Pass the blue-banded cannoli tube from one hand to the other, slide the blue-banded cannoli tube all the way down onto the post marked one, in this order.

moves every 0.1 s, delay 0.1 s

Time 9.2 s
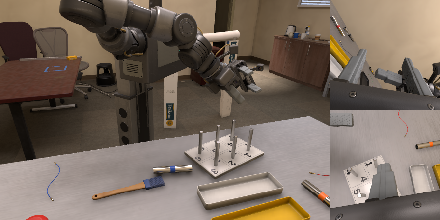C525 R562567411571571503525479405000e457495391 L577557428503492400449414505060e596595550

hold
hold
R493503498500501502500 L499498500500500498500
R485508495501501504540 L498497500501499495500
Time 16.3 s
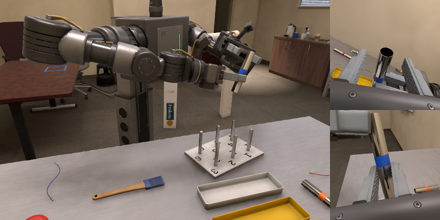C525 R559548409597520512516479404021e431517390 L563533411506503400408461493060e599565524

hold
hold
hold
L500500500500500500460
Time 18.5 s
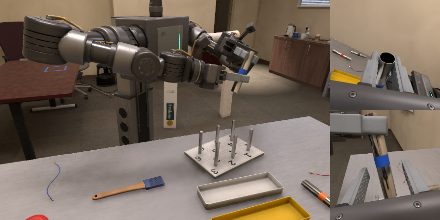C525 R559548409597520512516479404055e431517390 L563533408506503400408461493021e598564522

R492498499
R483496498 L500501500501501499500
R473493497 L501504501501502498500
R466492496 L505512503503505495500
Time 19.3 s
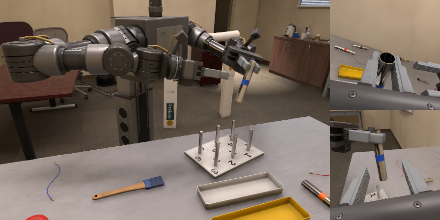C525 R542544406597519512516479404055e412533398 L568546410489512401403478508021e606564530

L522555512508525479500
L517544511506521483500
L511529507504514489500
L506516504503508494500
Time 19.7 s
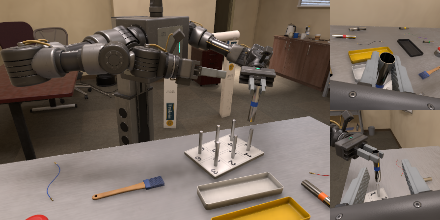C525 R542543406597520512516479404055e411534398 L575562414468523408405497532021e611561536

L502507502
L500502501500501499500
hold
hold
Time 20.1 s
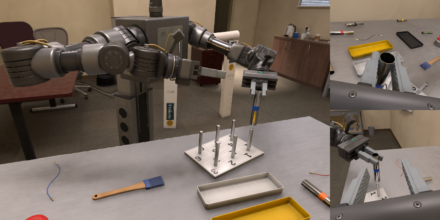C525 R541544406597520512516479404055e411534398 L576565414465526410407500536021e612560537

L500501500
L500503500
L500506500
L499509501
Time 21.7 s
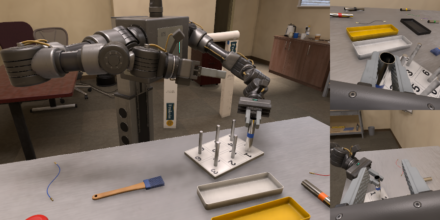C525 R541544406597520512516479404055e411534398 L575592414465526410407500536021e607574540

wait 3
L500501500
L500502500
L500504500
L500500500
hold
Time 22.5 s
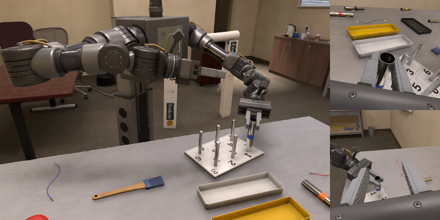C525 R541543406597520512516479404055e411534398 L575592414465526410407500536021e606575540

L500500500
hold
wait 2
L500500500500500500523
hold
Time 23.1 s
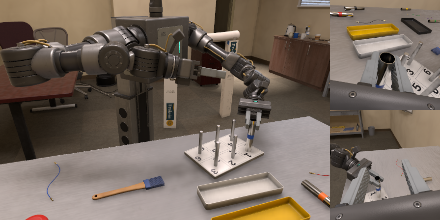C525 R541544406597520512516479404055e411534398 L575592414465526410407500536021e606575540

hold
hold
hold
hold
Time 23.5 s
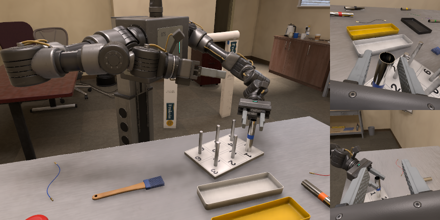C525 R541544406597520512516479404055e411534398 L575593414465526410407500536044e606575540

L500498502
L502494506
L505488512
L508479520
L509473526
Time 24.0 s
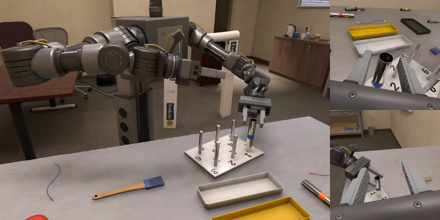C525 R541544406597520512516479404055e411534398 L576590417465526410407500536044e608575541

L511471529
L510473526
L508479520
L504487513
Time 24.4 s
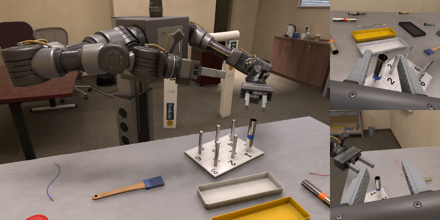C525 R541543406597520512516479404055e411534398 L580579427465526410407500536044e614571550

L502493506
hold
hold
hold
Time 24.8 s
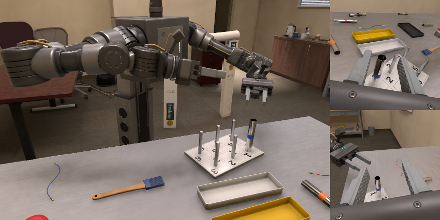C525 R541544406597520512516479404055e411534398 L581577429465526410407500536044e616569553

hold
hold
hold
hold
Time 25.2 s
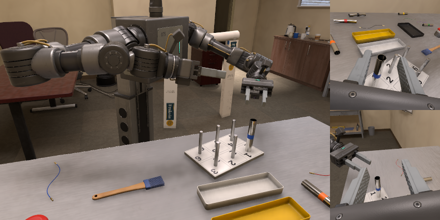C525 R541544406597520512516479404055e411534398 L581577429465526410407500536044e616569553

hold
L500500501
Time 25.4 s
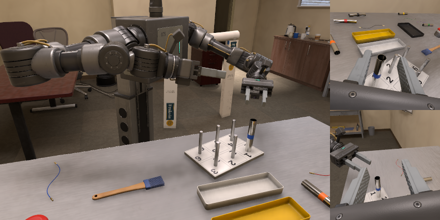C525 R541544406597520512516479404055e411534398 L581577429465526410407500536044e616569553

hold
hold
hold
L500500500
done
